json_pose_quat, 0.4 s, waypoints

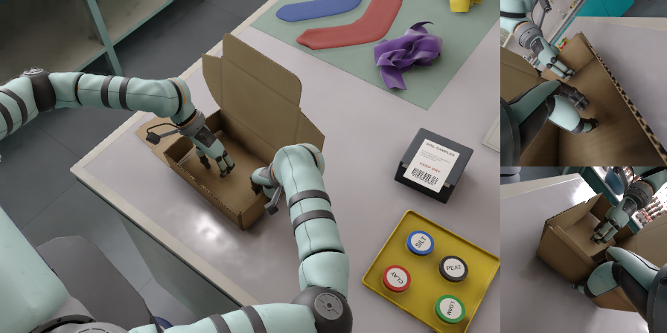R 508 -83 23, -1 -13 -99, 3 99 -13, 11, tips 13 28 103, 17 50 104, 5 52 104. L 489 65 15, 0 -1 -100, -24 97 -1, 28, tips 13 -19 105, 18 -61 106, 3 -59 105. Base. Camera 140 -480 924, 37 44 -82, 71 -70 -6
{"right": {"position": [0.508, -0.083, 0.023], "rotation": [0.006, -0.015, -0.998, 0.065], "gripper": 0.011, "thumb": [0.013, 0.028, 0.103], "index": [0.017, 0.050, 0.104], "middle": [0.005, 0.052, 0.104]}, "left": {"position": [0.489, 0.065, 0.015], "rotation": [0.001, -0.123, 0.992, -0.003], "gripper": 0.028, "thumb": [0.013, -0.019, 0.105], "index": [0.018, -0.061, 0.106], "middle": [0.003, -0.059, 0.105]}, "base": [0.000, 0.000, 0.000]}

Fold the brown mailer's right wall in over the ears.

{"right": {"position": [0.509, -0.085, 0.021], "rotation": [0.006, -0.016, -0.997, 0.071], "gripper": 0.000, "thumb": [0.015, 0.061, 0.084], "index": [0.017, 0.029, 0.093], "middle": [0.004, 0.037, 0.097]}, "left": {"position": [0.488, 0.068, 0.009], "rotation": [0.001, -0.122, 0.992, 0.005], "gripper": 0.024, "thumb": [0.013, -0.019, 0.104], "index": [0.018, -0.055, 0.105]}}
